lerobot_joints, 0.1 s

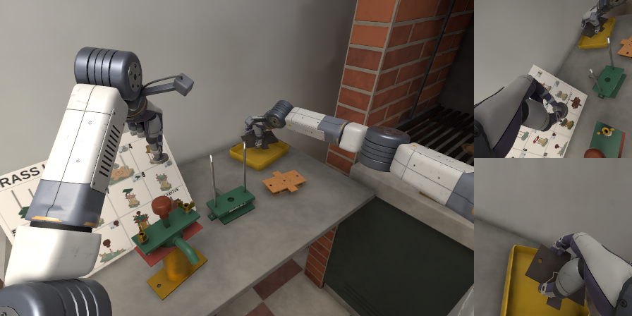R joints 83 22 -78 33 -125 43 -143, 860 -304 86, 25 0 -97, 94 -24 25, 66, tips 16 7 125, 23 88 125, 6 88 125, -10 43 56, -22 42 50. L joints 91 28 -52 76 71 -91 11, 656 137 298, 0 0 -100, -86 51 0, 2, tips 16 -35 124, 16 -58 125, 6 -45 62, -10 -43 55, -22 -42 51. Torso joints 586. Base. Camera 156 277 592, 68 -48 -55, -59 -81 -3
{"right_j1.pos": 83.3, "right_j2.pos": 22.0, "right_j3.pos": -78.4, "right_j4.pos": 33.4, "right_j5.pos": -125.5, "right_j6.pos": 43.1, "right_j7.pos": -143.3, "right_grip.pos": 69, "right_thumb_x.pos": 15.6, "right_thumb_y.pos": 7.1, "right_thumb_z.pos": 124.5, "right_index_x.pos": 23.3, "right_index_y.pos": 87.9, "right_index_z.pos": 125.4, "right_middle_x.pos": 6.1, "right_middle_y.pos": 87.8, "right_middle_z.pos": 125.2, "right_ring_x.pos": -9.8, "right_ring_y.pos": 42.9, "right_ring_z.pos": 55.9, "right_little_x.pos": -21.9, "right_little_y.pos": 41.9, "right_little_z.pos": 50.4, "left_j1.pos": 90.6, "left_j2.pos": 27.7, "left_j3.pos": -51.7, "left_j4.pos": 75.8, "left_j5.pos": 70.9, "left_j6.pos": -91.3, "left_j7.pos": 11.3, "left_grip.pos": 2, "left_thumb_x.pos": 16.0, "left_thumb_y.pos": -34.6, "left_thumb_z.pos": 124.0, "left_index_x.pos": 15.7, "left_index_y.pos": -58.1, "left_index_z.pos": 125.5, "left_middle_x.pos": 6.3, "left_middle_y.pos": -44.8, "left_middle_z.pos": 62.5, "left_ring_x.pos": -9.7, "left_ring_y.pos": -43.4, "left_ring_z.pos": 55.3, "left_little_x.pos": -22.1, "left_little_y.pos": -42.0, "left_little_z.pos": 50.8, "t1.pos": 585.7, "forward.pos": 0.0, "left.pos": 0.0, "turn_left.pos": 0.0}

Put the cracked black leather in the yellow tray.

{"right_j1.pos": 81.3, "right_j2.pos": 21.5, "right_j3.pos": -78.9, "right_j4.pos": 32.2, "right_j5.pos": -126.1, "right_j6.pos": 40.7, "right_j7.pos": -142.6, "right_grip.pos": 53, "right_thumb_x.pos": 17.0, "right_thumb_y.pos": 43.4, "right_thumb_z.pos": 118.4, "right_index_x.pos": 22.1, "right_index_y.pos": 69.7, "right_index_z.pos": 124.4, "right_middle_x.pos": 6.2, "right_middle_y.pos": 68.7, "right_middle_z.pos": 122.2, "right_ring_x.pos": -9.9, "right_ring_y.pos": 43.1, "right_ring_z.pos": 55.8, "right_little_x.pos": -21.2, "right_little_y.pos": 41.1, "right_little_z.pos": 51.1, "left_j1.pos": 90.7, "left_j2.pos": 27.6, "left_j3.pos": -51.7, "left_j4.pos": 75.8, "left_j5.pos": 70.9, "left_j6.pos": -91.3, "left_j7.pos": 11.3, "left_grip.pos": 0, "left_thumb_x.pos": 15.9, "left_thumb_y.pos": -47.8, "left_thumb_z.pos": 119.9, "left_index_x.pos": 18.7, "left_index_y.pos": -43.8, "left_index_z.pos": 120.1, "left_middle_x.pos": 6.3, "left_middle_y.pos": -45.0, "left_middle_z.pos": 63.2, "left_ring_x.pos": -9.9, "left_ring_y.pos": -42.8, "left_ring_z.pos": 55.5, "left_little_x.pos": -21.7, "left_little_y.pos": -41.6, "left_little_z.pos": 51.3, "t1.pos": 585.7, "forward.pos": 0.0, "left.pos": 0.0, "turn_left.pos": 0.0}
